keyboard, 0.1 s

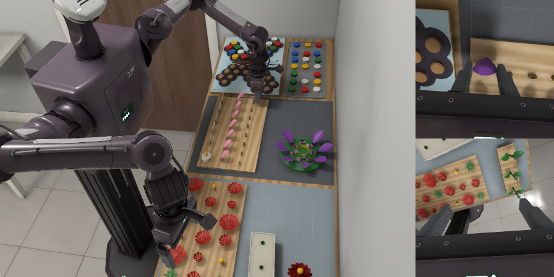R -148 813 445, 0 100 0, -40 0 -91, 110. L 92 1138 1279, 0 100 0, -23 0 -97, 39. Base. Camera 1191, -8 73 68, 99 11 0

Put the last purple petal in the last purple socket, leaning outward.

L> d1 x4
